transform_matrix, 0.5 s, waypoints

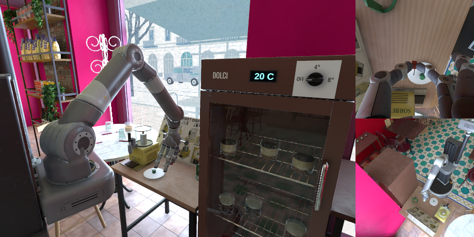R 587 193 104, -5 6 -100, -96 -28 3, 7, tips 0 -17 175, 30 95 176, 0 13 177, -30 100 175. Base. Camera -32 -650 639, 60 76 -26, 78 -62 -1
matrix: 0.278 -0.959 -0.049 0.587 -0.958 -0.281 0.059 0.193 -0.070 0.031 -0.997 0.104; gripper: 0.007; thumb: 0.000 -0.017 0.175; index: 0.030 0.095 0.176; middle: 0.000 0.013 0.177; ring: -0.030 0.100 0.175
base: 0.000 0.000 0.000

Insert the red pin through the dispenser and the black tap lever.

matrix: 0.271 -0.943 0.192 0.507 -0.960 -0.249 0.131 0.343 -0.076 -0.219 -0.973 0.185; gripper: 0.000; thumb: 0.000 -0.008 0.172; index: 0.030 0.094 0.176; middle: 0.000 0.000 0.172
